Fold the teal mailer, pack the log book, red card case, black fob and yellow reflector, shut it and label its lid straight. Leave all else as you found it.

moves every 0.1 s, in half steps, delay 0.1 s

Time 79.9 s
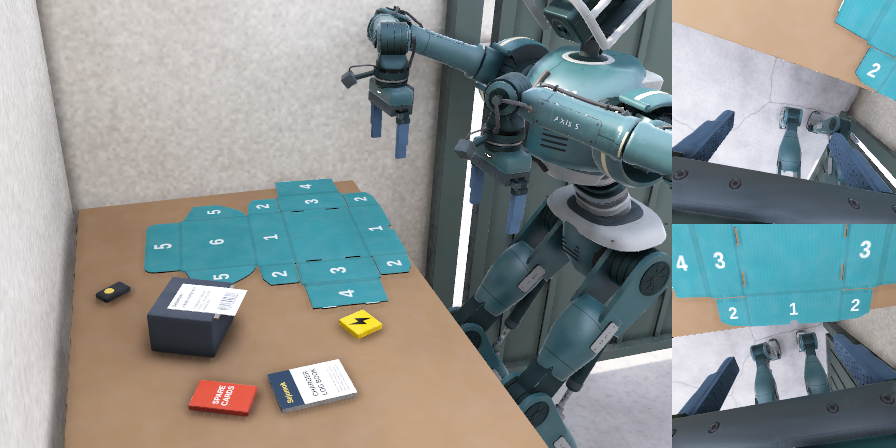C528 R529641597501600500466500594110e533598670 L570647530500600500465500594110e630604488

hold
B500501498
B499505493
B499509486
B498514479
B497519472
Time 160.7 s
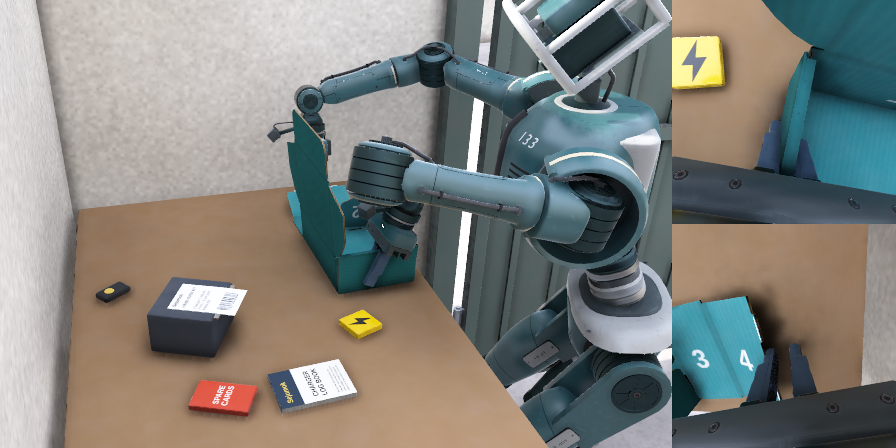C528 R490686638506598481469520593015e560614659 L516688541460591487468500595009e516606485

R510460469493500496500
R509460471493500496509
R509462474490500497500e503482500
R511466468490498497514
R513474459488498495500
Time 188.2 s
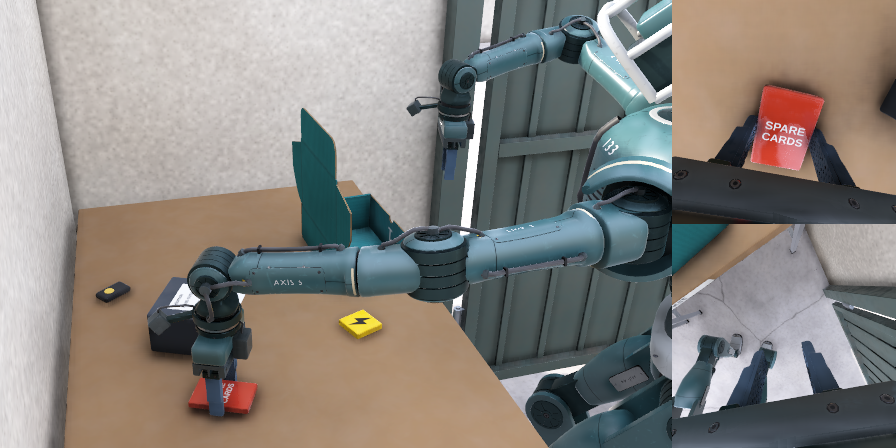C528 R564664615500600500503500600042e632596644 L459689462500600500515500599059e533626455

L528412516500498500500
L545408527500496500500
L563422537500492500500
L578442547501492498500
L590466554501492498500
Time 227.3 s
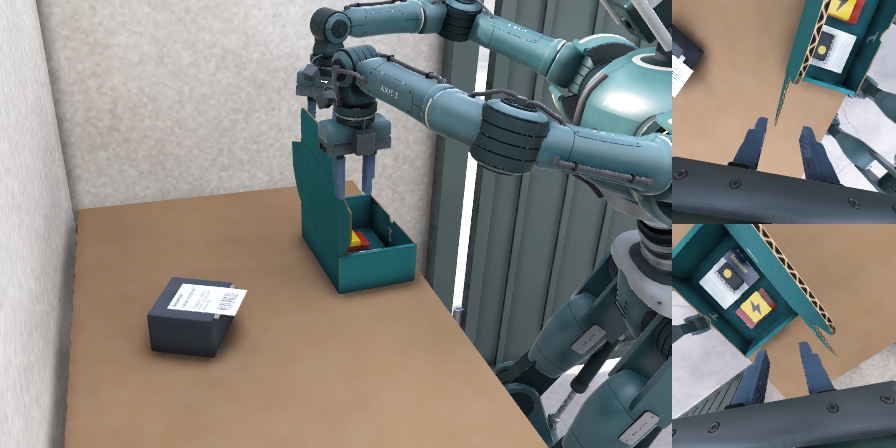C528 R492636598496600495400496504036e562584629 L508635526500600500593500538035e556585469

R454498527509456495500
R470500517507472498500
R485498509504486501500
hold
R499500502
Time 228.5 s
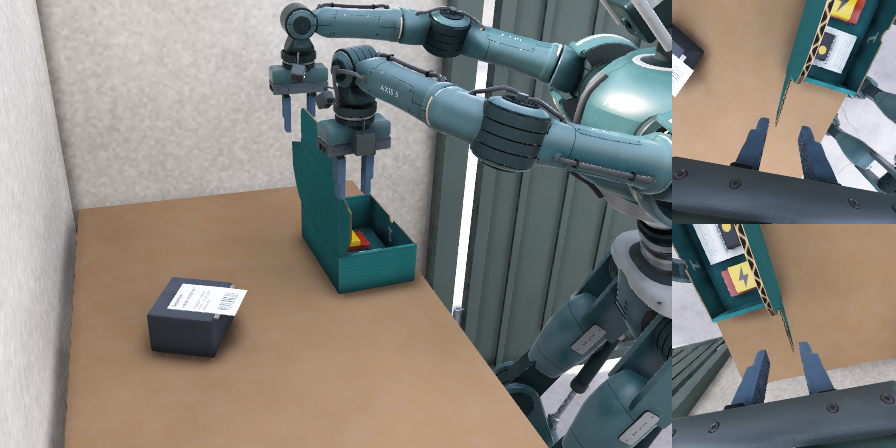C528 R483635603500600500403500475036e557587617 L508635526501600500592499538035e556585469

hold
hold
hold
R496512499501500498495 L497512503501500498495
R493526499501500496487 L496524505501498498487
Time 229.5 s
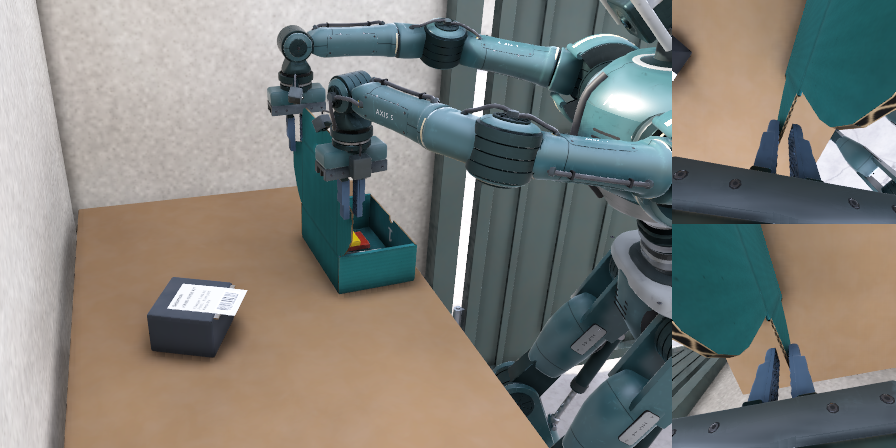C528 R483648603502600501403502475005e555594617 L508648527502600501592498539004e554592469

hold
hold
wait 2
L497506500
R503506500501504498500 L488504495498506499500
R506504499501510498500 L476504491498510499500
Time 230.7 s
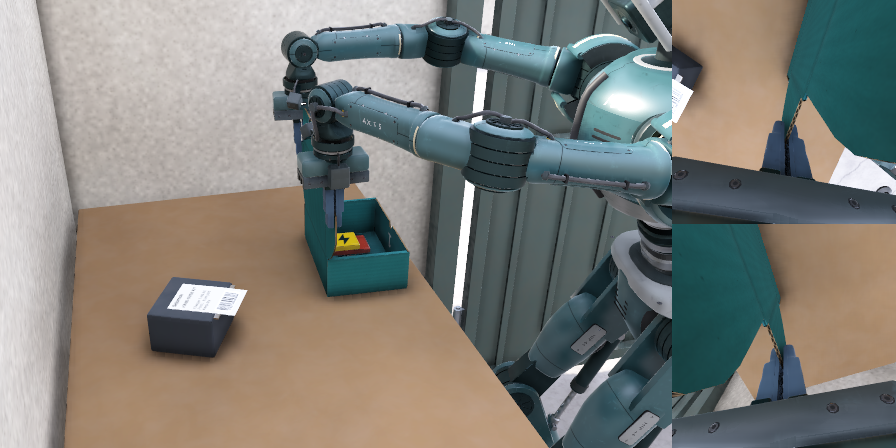C528 R486648602502600501400502492002e557591621 L497648522502600501598498522002e553595475

R513504490500520500500 L455504486499518502500
R510506490500516500500 L462504489500516500500
R509506492500514500500 L472506493499510502500
R509508495500516503500 L491506495499496504500
R514508496499522504500 L504506498499482504500e504488477
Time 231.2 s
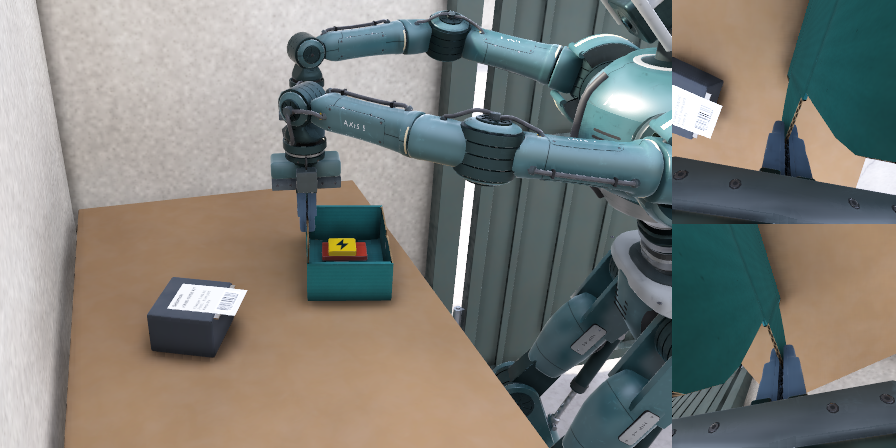C528 R489648601502600500400502508002e559590625 L489648520502600500600498508002e552596481

R518508494499534504500 L513506500500464503500
R520508491499546502500 L519506502500452500500
R523508488498554499500e512486517 L522506508500442500500
R526508485498560499500 L522506511498438499500
R525506479498564499500 L521506515500434497500
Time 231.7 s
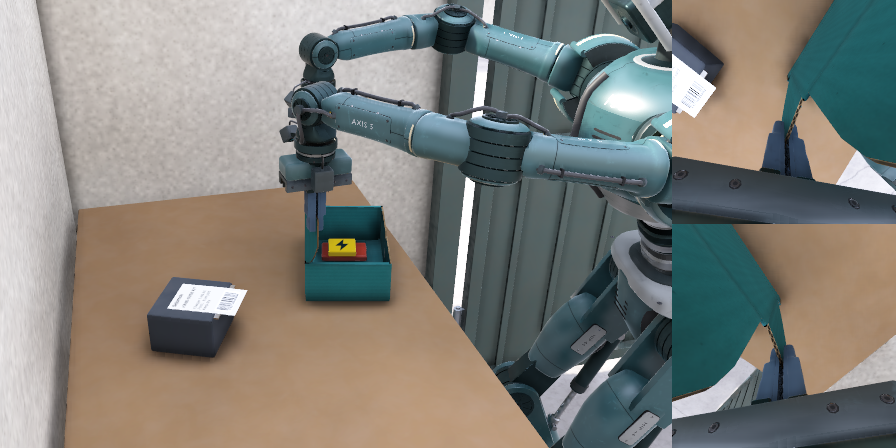C528 R494648599500600500411500546002e562587631 L494648521499600500589501545002e553593475

R523506478500564500500 L522506518500432497500
R522508474499564502500 L522506521500432500500
R521508471497566503500e508486506 L521506525502432501500
R520508470497566503500e507482501 L518506528502432501500
R517508467499564504500e504484498 L515506528502434501500e503488513
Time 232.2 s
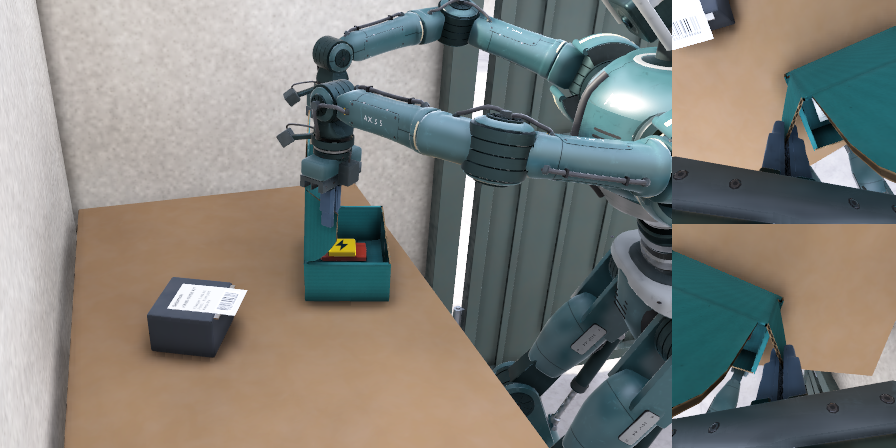C528 R500649594498600500453499588002e564583633 L500649526497600500548501588002e553592473

R513508469498560506500e501488496 L511506527503438503500
R510510469496554505500e501486493 L510506526503444503500
R509510474496544507500e503490500 L509508523503454505500
R509514479497532513500e508492509 L510510516502466510500
R513518487499516520500 L514514509502482517500
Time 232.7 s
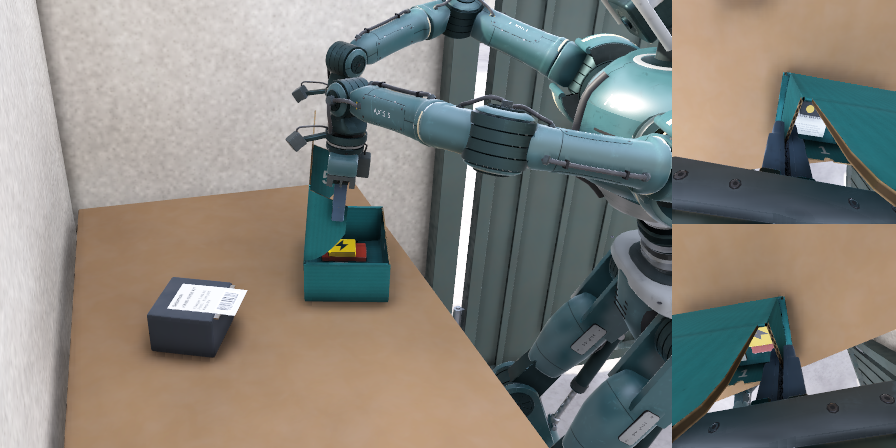C528 R503649588493600500498500600002e565580633 L502649532491600500502500600002e554589475

R516522493500504526500 L517518504502496523500
R518526497500498528500 L519522502501500527500
R520528498501498530500 L520524501500500528500
R521530499502498533500 L522526502499502530500
R521534499500498534500e516522531 L522528502499502533500
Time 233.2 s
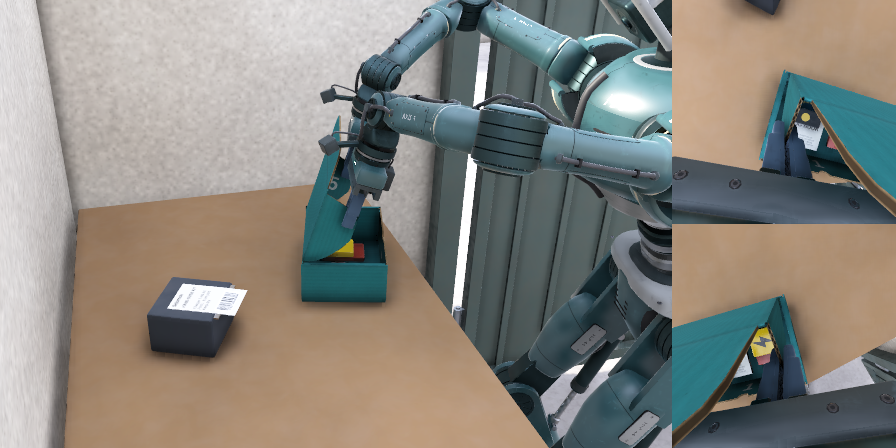C528 R508654586469595500506501600002e571578641 L507654533468595500494498600002e556586468

R520534498500498534500e510534529 L520530501499500533500
R518536497500498534500e504544524 L519532502499502533500
R517536498500498534500e504554527 L517532501499504533500
R514538499500498534500 L514532501498504534500
R510536500502498533500 L512532502499502533500
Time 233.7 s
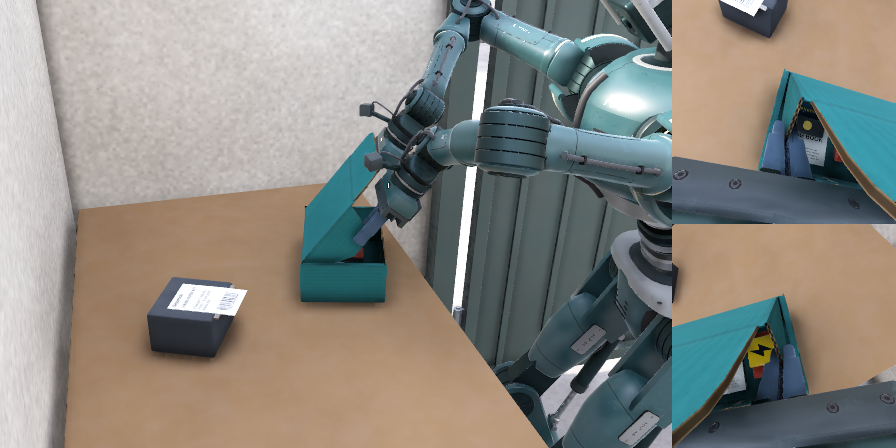C528 R512662586439579500504503600002e574587649 L512662533438579500496497600002e556587466

R508532499501498530500 L507528504500502528500e491526524
R504522498500498518500 L505518504499502517500
R503510497
hold
hold
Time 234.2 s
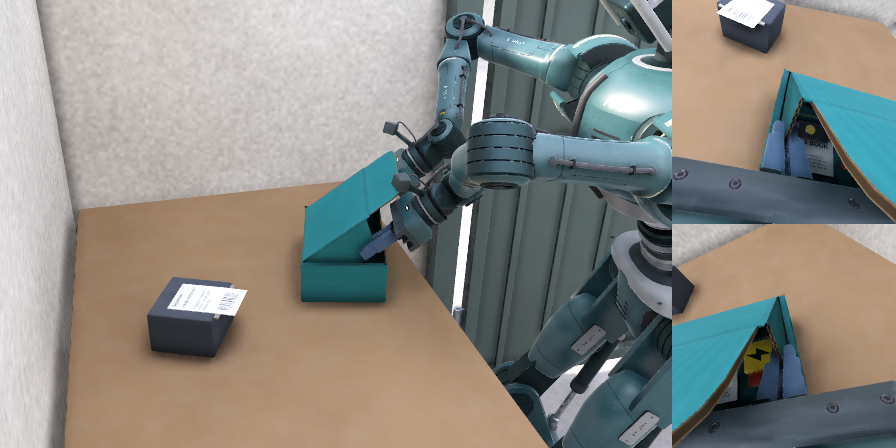C528 R514667587423564500503503600002e573597651 L513668533423564500497497600002e554592470

R500504503501498498512
R501502506e508510509
R508494506e514514517
R520482504
R537470502
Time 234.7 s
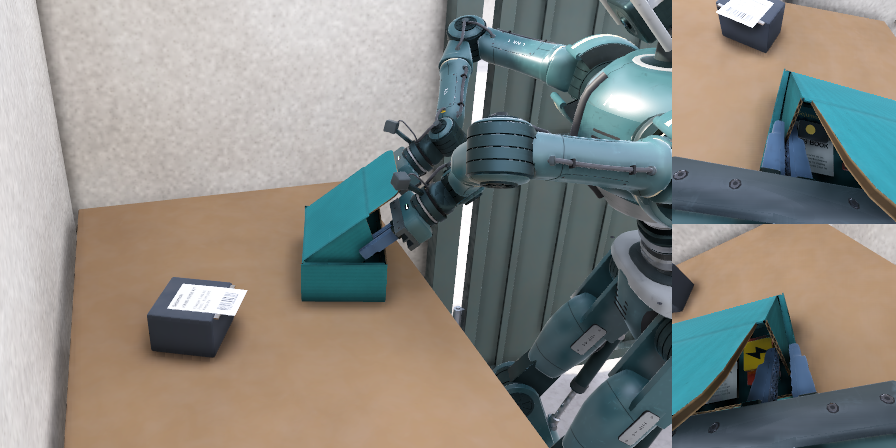C528 R516666588423564500502502600014e576599654 L513667533423564500498498600002e554592471

R547460503
R542460509501498498500
R530464520505494494500
R513462544514486486500e556462533
R493456565525478476496e569456539
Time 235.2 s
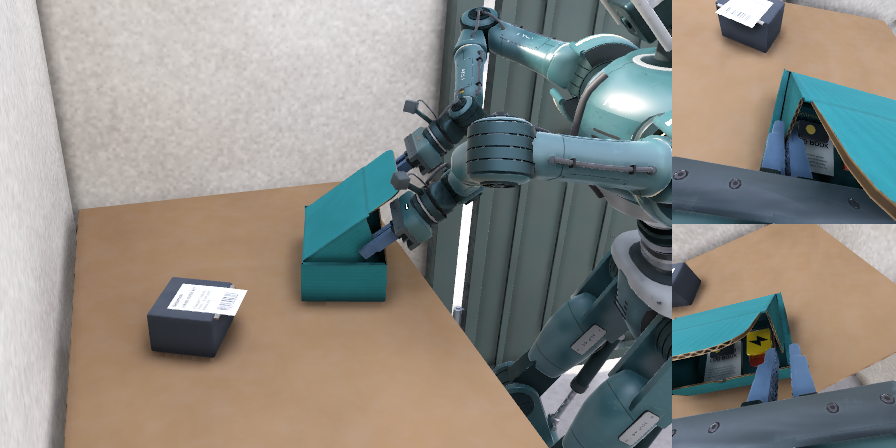C528 R525656593427568499496497600014e586593661 L513667533423564500498498600002e554592471

R464448550533468470500e540448515
R439446520535458467500e494438479
R425462487535448467500
R423490465532444467497
R424514448531442469500
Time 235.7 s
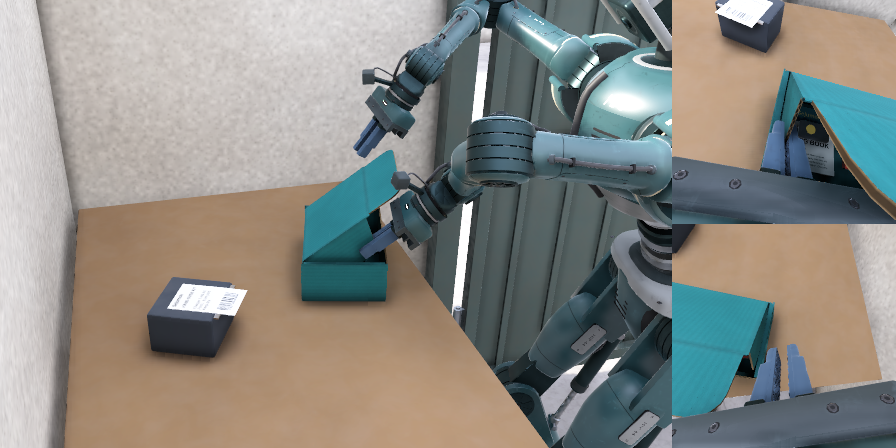C528 R510645596450587498454476585004e583579654 L514667533423564500498498600002e554592471

R425528440530440473495
R426536439529438475500
R427540437526438475500
R435544425522442477500
R444548417518446481500e437546378
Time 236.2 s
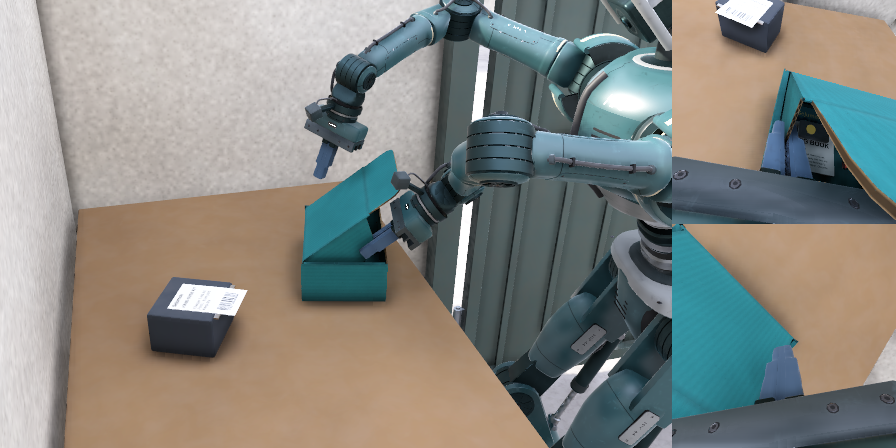C528 R490654578474597498412477541000e560585627 L514667533423564500498498600002e554592471

R451552415514450486500
R454554415512454489500
R465568427509462489500
R473584444506470492500
R485584472505482497500
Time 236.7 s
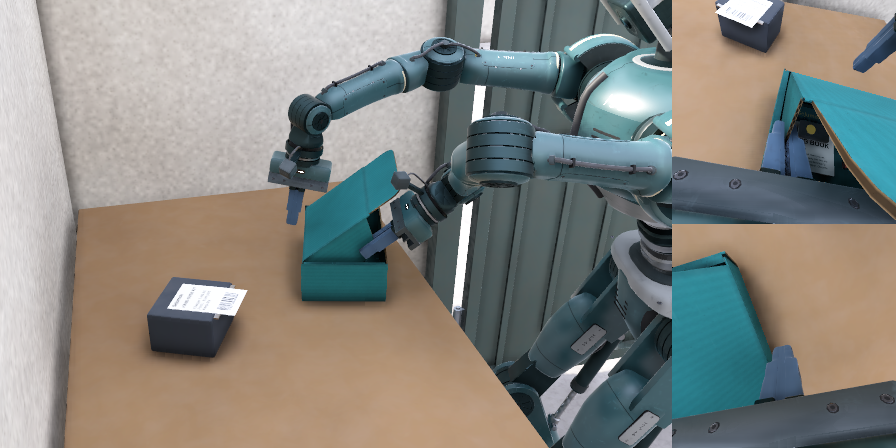C528 R480671558486599499401486502000e552603594 L514667533423564500498498600002e554592471

R496574492503494500500
R505546504
R512520505
R514502501
R514500501
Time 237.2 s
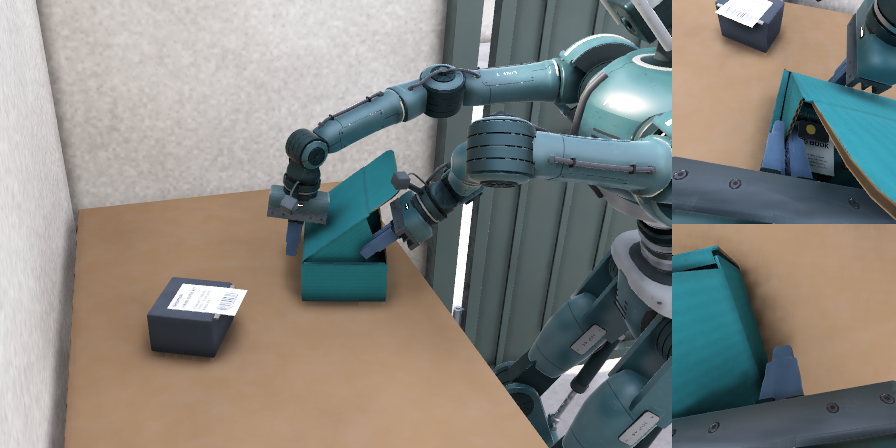C528 R481681556486599500401486499000e552610592 L514667533423564500498498600002e554592471

R509500502e498486512
L500500500502500501512
L500500503
L501500508500498500500
L508494509
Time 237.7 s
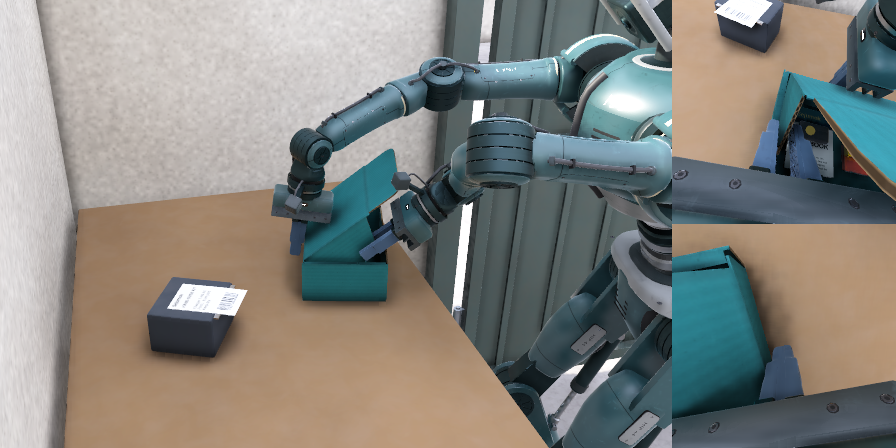C528 R483681557486599500401486500000e552607595 L514667534423564500497497600014e554592471

L519484505
L536472501
L547460500e505472497
L548458501e507466498
R500502500 L544460503500500497495e507470501
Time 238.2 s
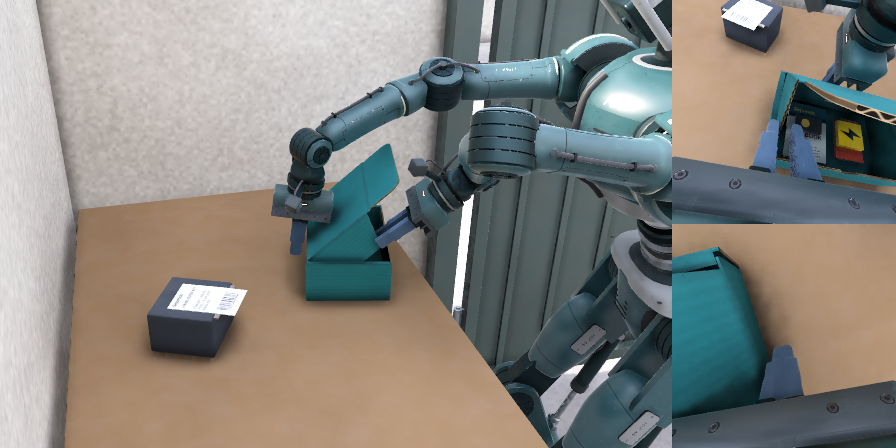C528 R483681557486599500401486499000e552607595 L523659535423564500497497600014e555587471

L548450511499500492500e509464502
L556430523497502485486e513452506
L555422537496504476500e517448511
L540424546496502471500
L508436559498502465500
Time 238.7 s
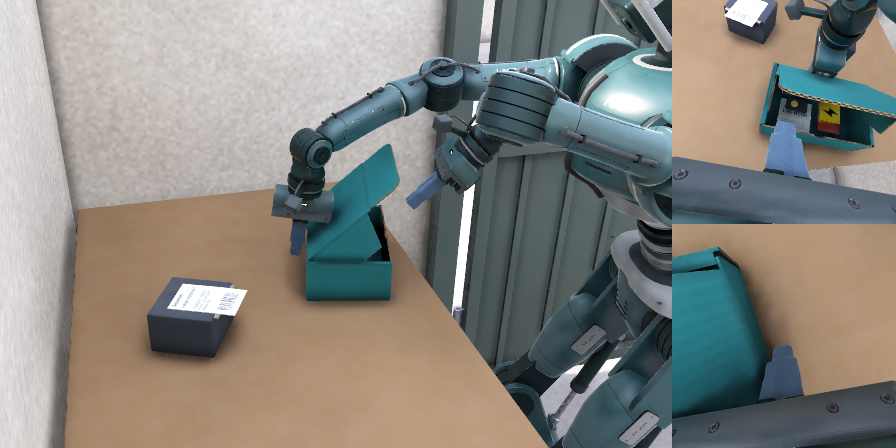C528 R483681557487599500401487499000e552607595 L536642542434576499499500600000e558575473

L481450570499502457500
L469464565501500462500
L474476551501500470500
L484488528501500483500
L494496511
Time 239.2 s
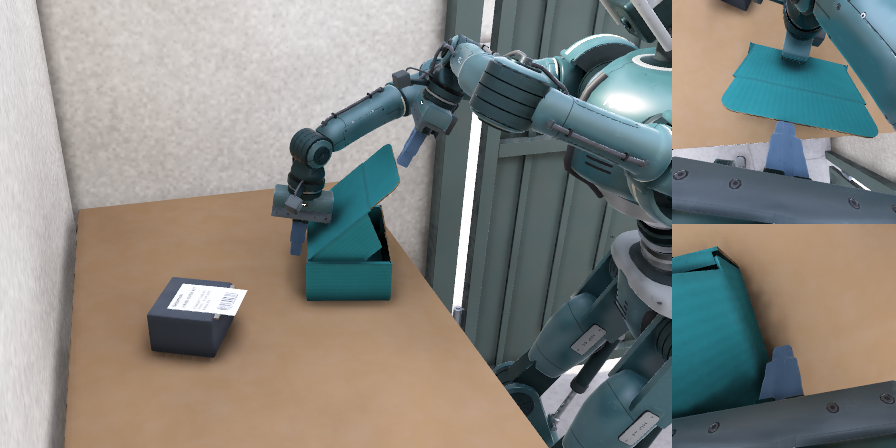C528 R483681557486599500401486499000e552607595 L530633556459591500499500600000e557576482

hold
hold
L490500500
L480502499499500502500
L483508499
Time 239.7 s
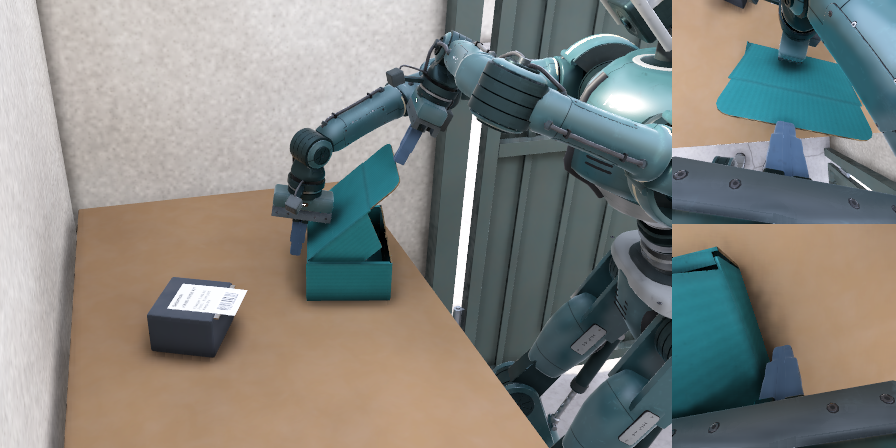C528 R483681557486599500401486500000e552607595 L528633556459591500499500600000e557577483

L494514501
L503514500500500503500
L503518500501500506500
L506522499501500511500e502496501
L508526499500500518500
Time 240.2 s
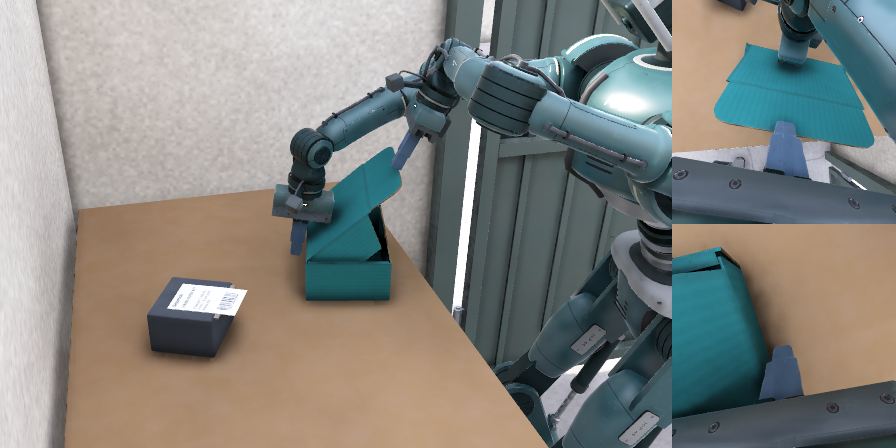C528 R483681557486599500401486499000e552607595 L529636556455589500499500600000e557577483

L513532500500500526500
L513538500500500528500
L508540499500500528500
L501542498500500528500
L494546498500500528500
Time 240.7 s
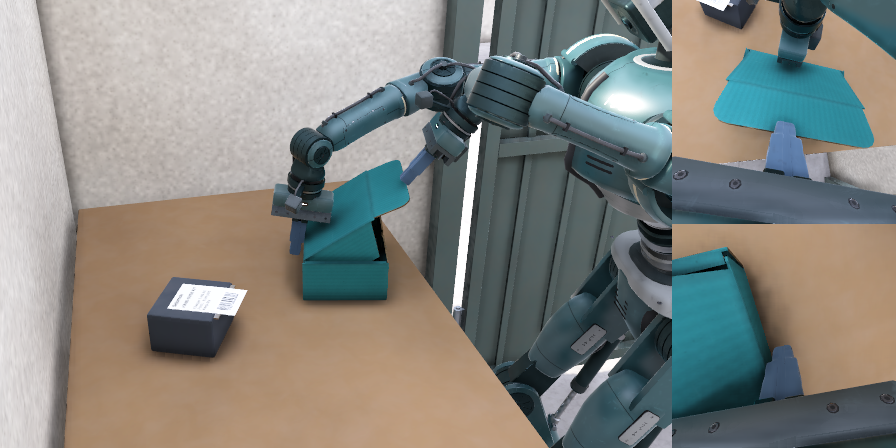C528 R482681557486599500401486500000e552607595 L533643557437578500500500600000e557577486

L488546498500498528500
L481542498500498531500
L481538498501500530500e499518538
L481534498499500523500
L480530499500500516500
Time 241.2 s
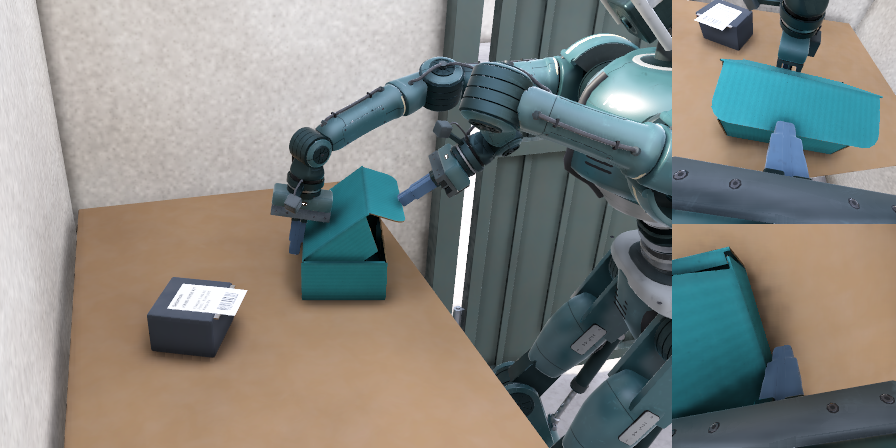C528 R482681557486599500401486499000e552607595 L531654556419558500500500600000e556582497

L476530498501500511500
L473526498501500508500
L470522499500500497500
L469518500500500487500
L473512498500498482500
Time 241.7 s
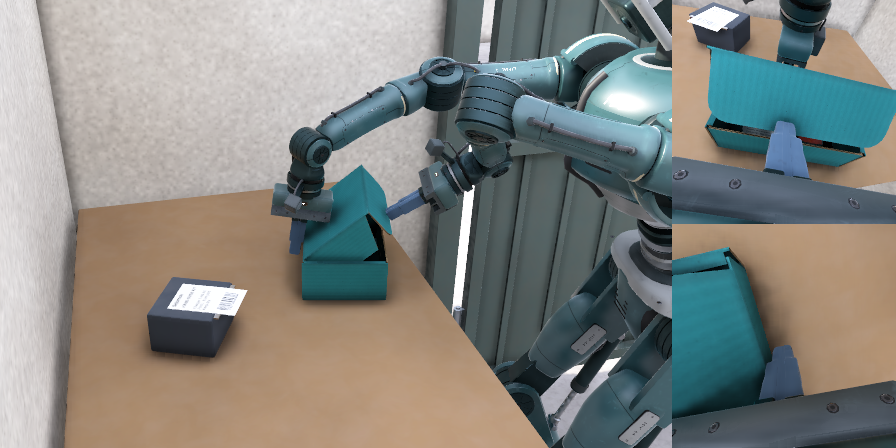C528 R482681557486599500401486500000e552607595 L525660556417556500500500600000e555587498

R501506498 L480510499498498483500
R500512497 L487512500500500484500e499500489
R497520497 L493518499501500486500e499502492
R498524499 L498520499502500488500
R498524499 L500518500500500490500
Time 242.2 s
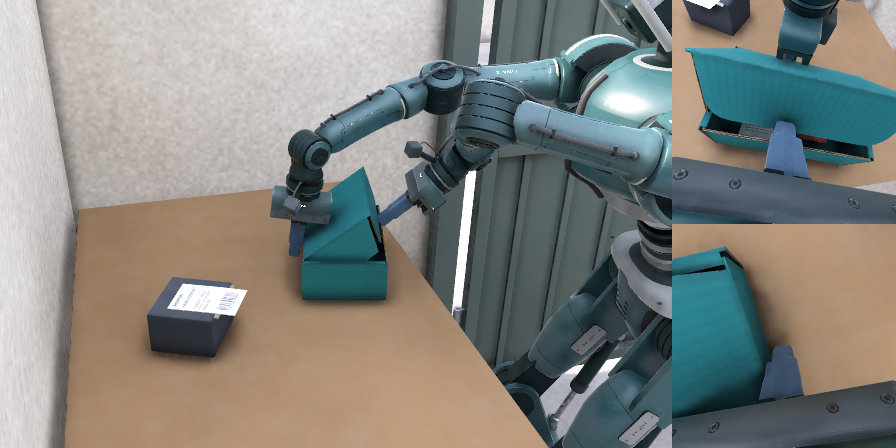C528 R482683557487599500401487500000e552609593 L523665556427569500500500600000e554588494

R498522499 L501516498499500489500
R498522499 L503516500500500487500
R498522499 L503514500501500486500
R498520499 L504512498500500484500
R498518499 L506508499499500486500
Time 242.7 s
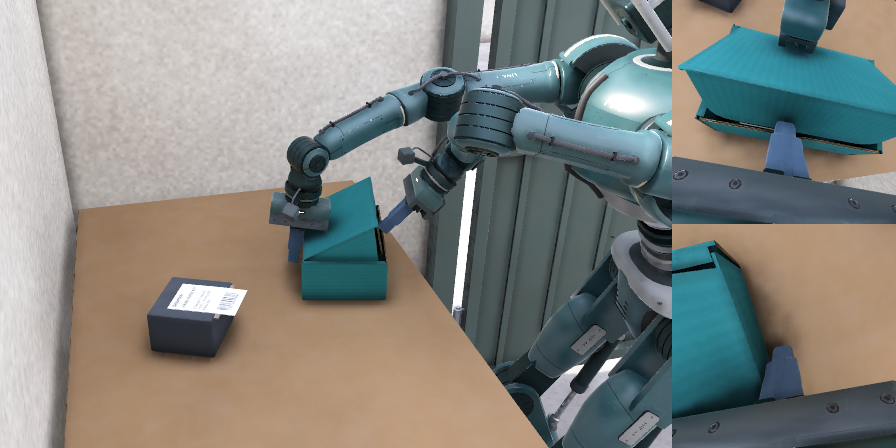C528 R482685557487599500401487500000e553612591 L524668556436577500500500600000e554590492

R498520499 L507504501500500487500
R498520499 L511500499500500487500
R498522499 L517496498500500484500
R498524499 L524486499500500482500
L526478500500500482500e504480493
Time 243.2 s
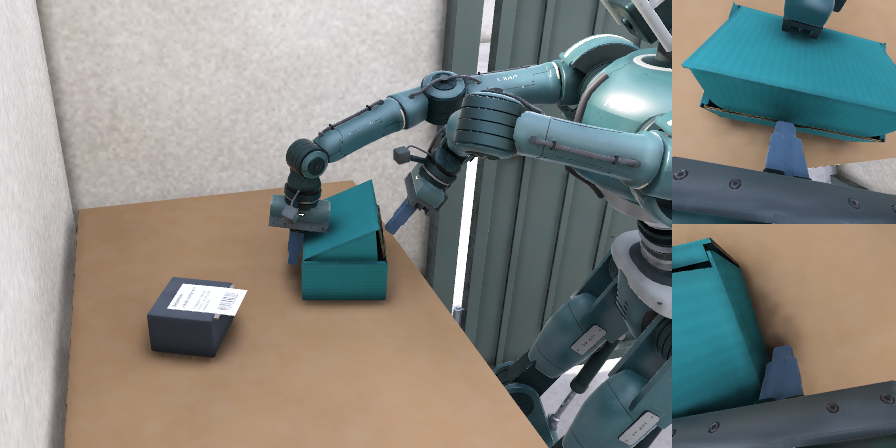C528 R482686557488599500401488500000e553613590 L529667556447585500500500600000e553589489

R496524499 L518484500e503486497
Le501494498
hold
hold
hold
hold
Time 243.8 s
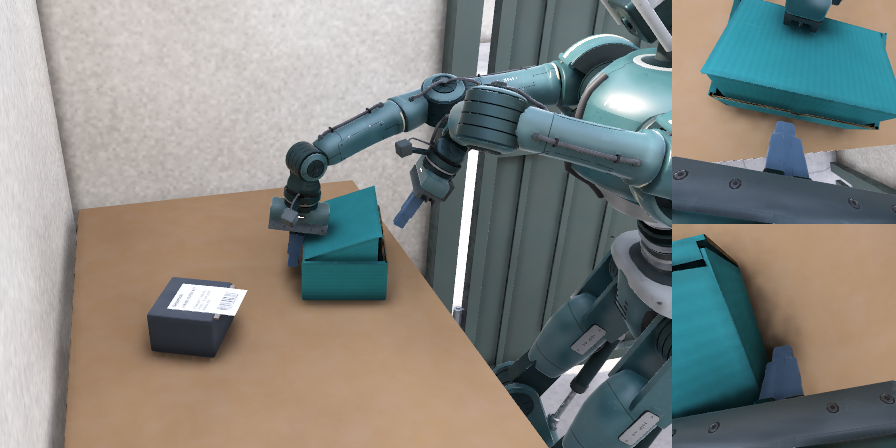C528 R481688557488599500401488500000e553614589 L531665556451587500500500600000e554587488

L497502500
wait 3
R497502500 L497492500499500494510
R496486499 L497480500499500489521
R495462503 L493468499501498483500
R494436511 L490462500501500477529
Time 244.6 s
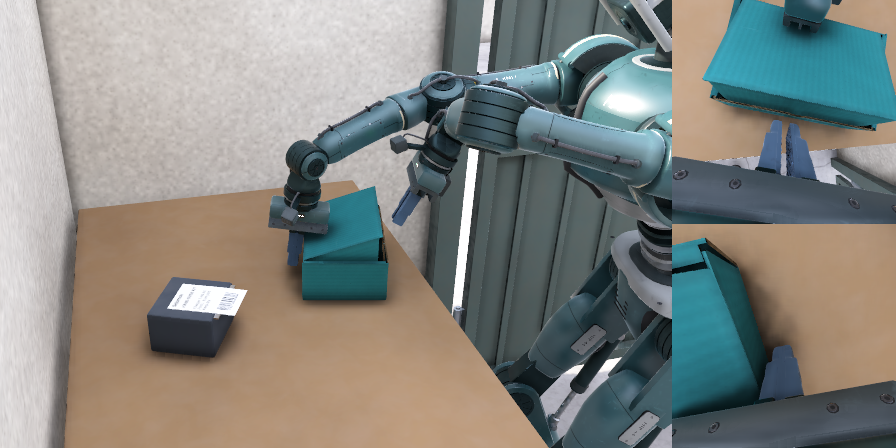C528 R481684557487599500401487500000e552611591 L530661556457591500500500600016e554586487

R498426522 L473470498500500472500
R501426527e500444541 L460486501500500469522
R503428531 L456506500500500469500
R504436532 L460524501500500472507
R504454527 L476542501501500477500
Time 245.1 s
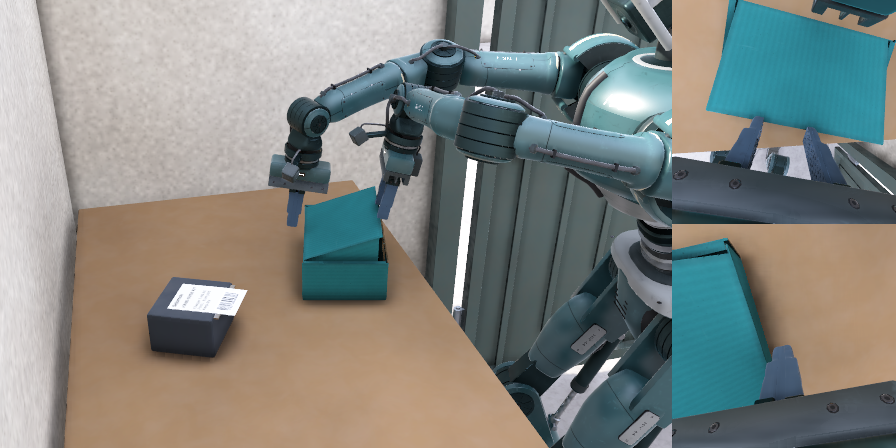C528 R481665564486599500401486500000e552598602 L521659556484599500499500600050e553592487

R502470517 L489550501500500484500
R502486507 L497554500500500490500
L498550499499500494500
L500538500500500497500e499518507
L500526500501500498500e499510504
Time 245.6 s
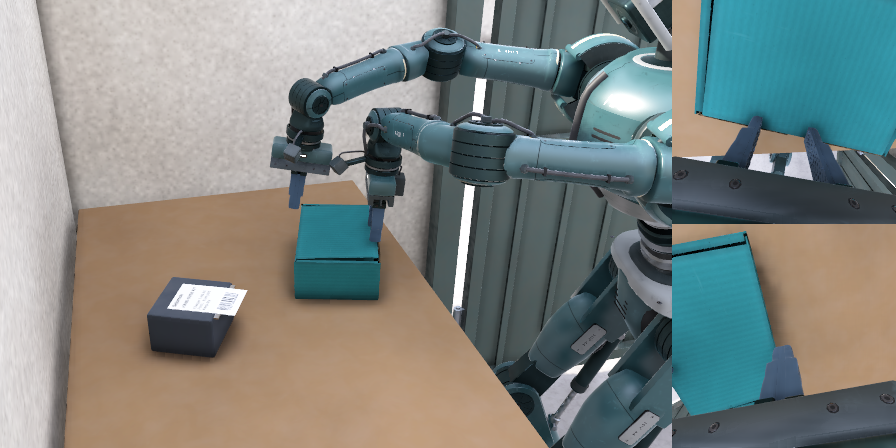C528 R482661566486599500401486500000e553595605 L520671556494600500499500600050e552601490

L500514500e499502504
Le500502500
hold
L500512500
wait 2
R497502500
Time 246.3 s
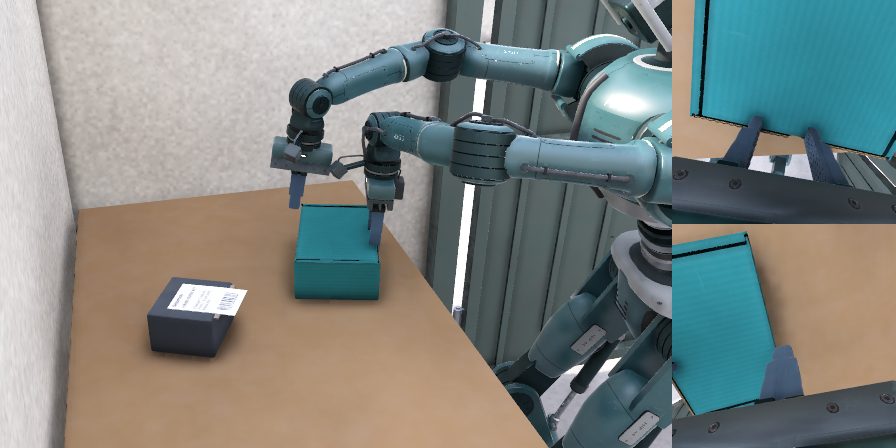C528 R482661566486599500401486500000e553595605 L520672556494600500499500600050e552600490

hold
R497502500
R497502500
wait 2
L500494500
L497472497499502502500
L490442490495508509500
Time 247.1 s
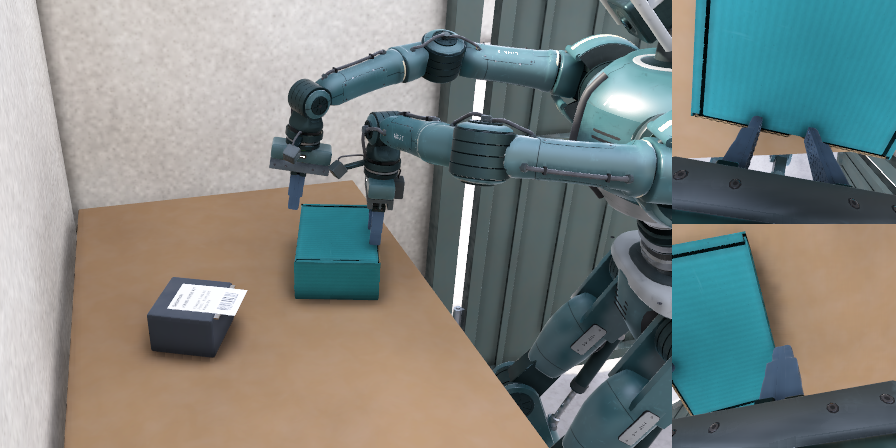C528 R481661566486599500401486499000e553596605 L520669556494600499500501600050e552599490

L482426478489516517496
L468436460481528526500
L454452449475538536500
L448470441471546541500
L447484438469548544495e510460466
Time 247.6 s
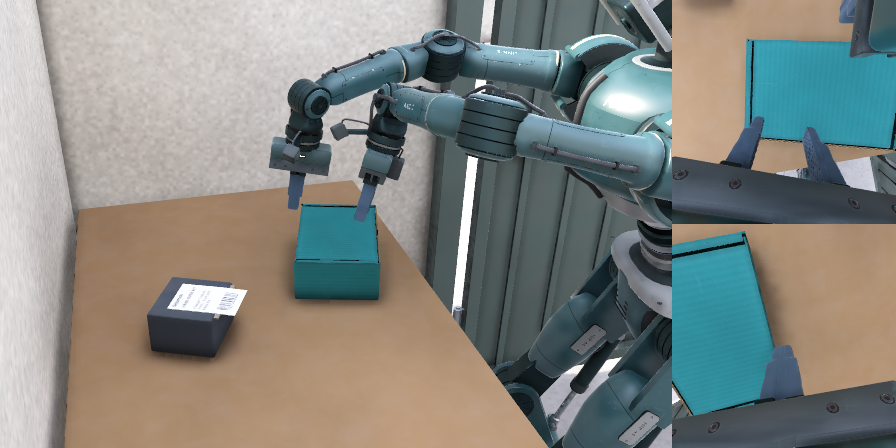C528 R481661566486599500401486500000e553596605 L510655545466593488525522594046e554587484

L446494437470546545500e510464466
L444498438470546545500
L443500437469546544500
L444500436469546544495
L444498436469546547500e507508438
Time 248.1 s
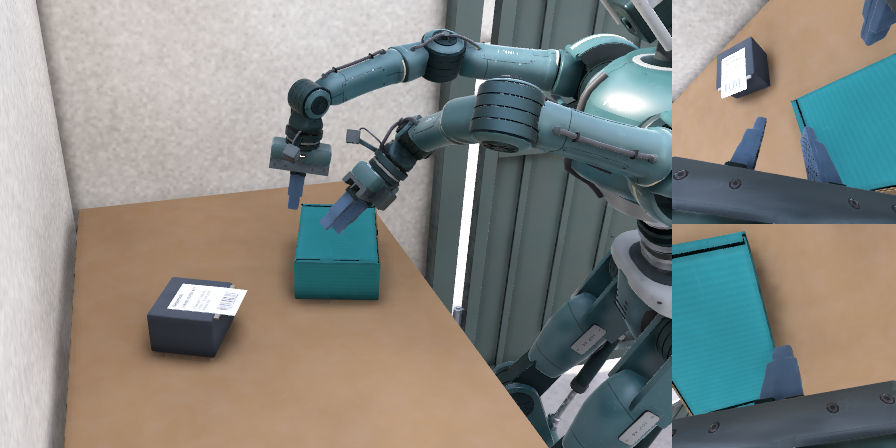C528 R481661566486599500401486500000e553596605 L495654528426566488544561566036e556581473

L446498440470546545500e504540423
L444508438470548545500e507570407
L444518438470548545495e516588399
L446534440470546545500e524600408
L446544440470544545500e525594429
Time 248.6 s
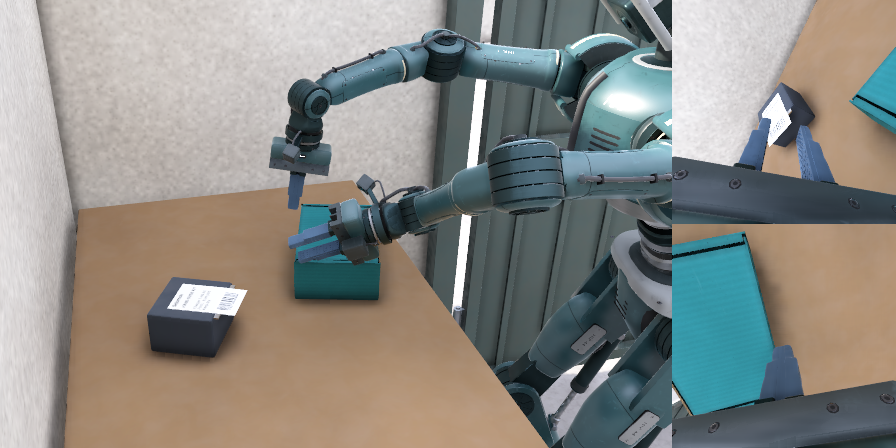C528 R481661566486599500401486500000e553596605 L481658511406530512533591527031e560599450

Re500500500 L452550445473542542500e523580454
L457550449477538538500e519570474
L465546458480532530497e512566489
L473536470484524523500e514556493
L483522483490516515500e510538498
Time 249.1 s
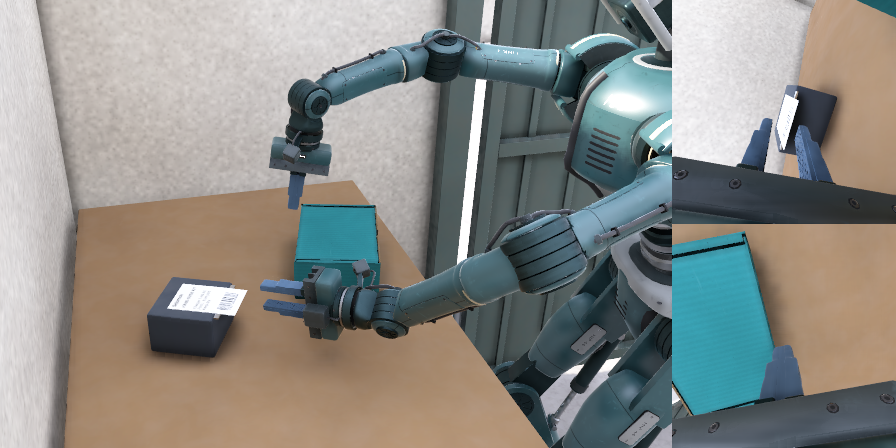C528 R481661566486599500401486500000e553596605 L471671499408507539507600500028e564617442

L492506491
hold
hold
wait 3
L502498501
hold
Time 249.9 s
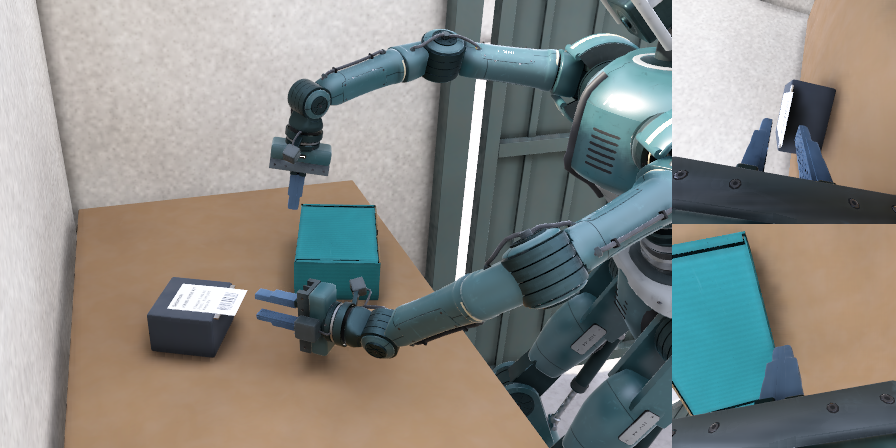C528 R481661566486599500401486500000e553596605 L470671498409505542504600498028e565619442

hold
L500500500
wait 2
L492502504
L481506510500500500497
L470508517
L465508518
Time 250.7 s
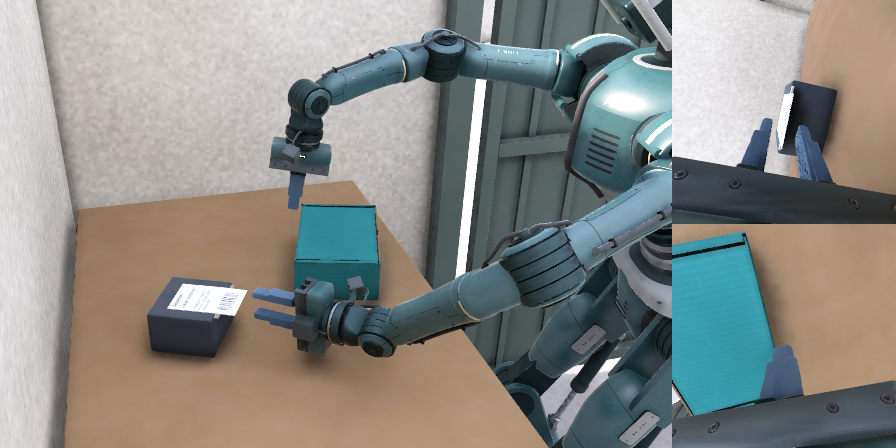C528 R481661566486599500401486500000e553596605 L467672500409505542504600498025e563621446

L466504516
L470502514498500499500
L477502509
L485500506
hold
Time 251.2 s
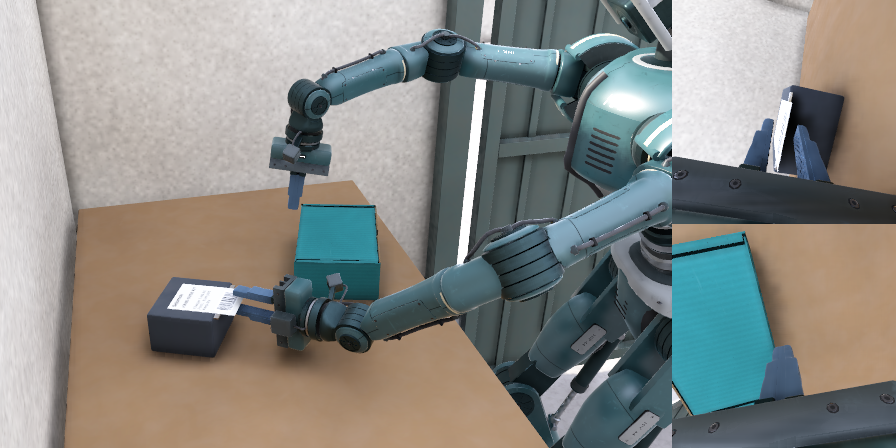C528 R481661566486599500401486500000e553596605 L459673503409505542505600497025e560623453

hold
L500500500500500500475
hold
hold
hold
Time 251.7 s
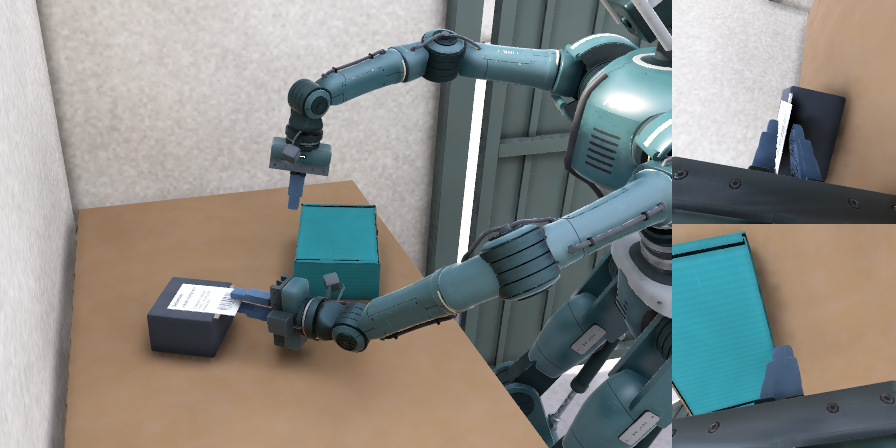C528 R481661566486599500401486500000e553596605 L459673503409505542505600497006e560623453

hold
hold
hold
hold
R505482507501502496500 L500496500
